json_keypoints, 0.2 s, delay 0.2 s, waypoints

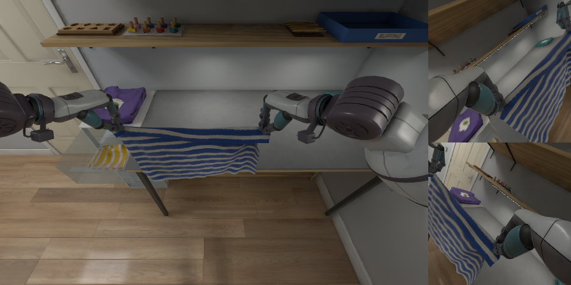R 546 -160 1132, 26 13 -96, 86 42 29, 0, tips 24 48 155, 30 59 154, 10 58 154. L 550 300 1133, 26 -13 -96, -86 42 -29, 0, tips 17 -51 153, 29 -58 153, 3 -61 155. Base. Head 0 49. Camera 163 0 1492, 66 0 -75, 0 -100 0
{"right": {"points": [515.4, -175.2, 1247.1, 537.8, -164.0, 1129.3, 555.0, -155.6, 1135.1], "thumb": [23.6, 47.9, 154.7], "index": [30.3, 59.3, 153.9], "middle": [9.7, 58.2, 153.5]}, "left": {"points": [518.7, 316.4, 1247.5, 541.1, 304.5, 1129.8, 558.3, 296.2, 1135.6], "thumb": [17.5, -51.2, 153.5], "index": [29.4, -58.2, 153.4], "middle": [3.0, -61.3, 154.7]}, "base": [0.0, 0.0, 0.000], "head": [-0.001, 0.850]}

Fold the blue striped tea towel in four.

{"right": {"points": [515.2, -175.0, 1207.1, 537.7, -163.9, 1089.3, 555.2, -155.6, 1095.1], "thumb": [27.1, 91.0, 134.0], "index": [28.0, 35.6, 141.9], "middle": [6.6, 47.5, 147.0]}, "left": {"points": [518.5, 315.3, 1207.6, 541.0, 304.2, 1089.8, 558.5, 296.5, 1095.6], "thumb": [26.2, -91.3, 133.8], "index": [28.3, -35.2, 141.8], "middle": [6.7, -49.4, 147.9]}, "base": [0.3, -0.3, -0.001], "head": [0.000, 0.848]}
